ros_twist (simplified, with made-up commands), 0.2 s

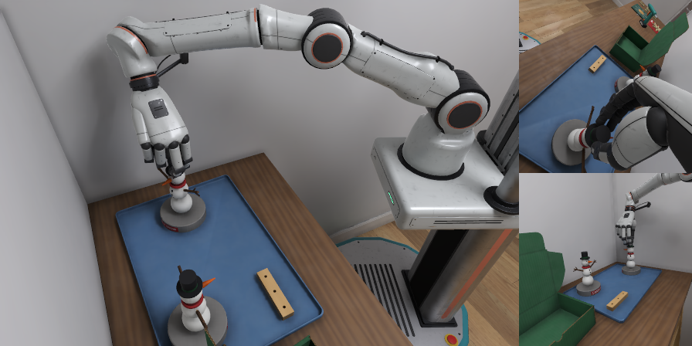R 741 34 217, 11 -14 -98, -51 84 -18, 29, tips 21 42 177, 34 91 178, 9 92 178, -14 57 94, -30 55 85. Base. Camera 544 743 814, -2 -74 -67, -100 2 1

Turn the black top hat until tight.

twist: {linear: {x: 0.000, y: 0.000, z: -0.004}, angular: {x: -0.03, y: 0.01, z: 0.06}}
gripper: {position: 0.023}
thumb: {thumb_x: 0.001, thumb_y: -0.007, thumb_z: -0.004}
index: {index_x: 0.000, index_y: -0.010, index_z: 0.001}
middle: {middle_x: 0.000, middle_y: -0.020, middle_z: -0.003}
ring: {ring_x: 0.000, ring_y: 0.000, ring_z: 0.000}
little: {little_x: 0.000, little_y: 0.000, little_z: 0.000}
cmd_vel: {linear: {x: 0.000, y: 0.000}, angular: {z: 0.00}}
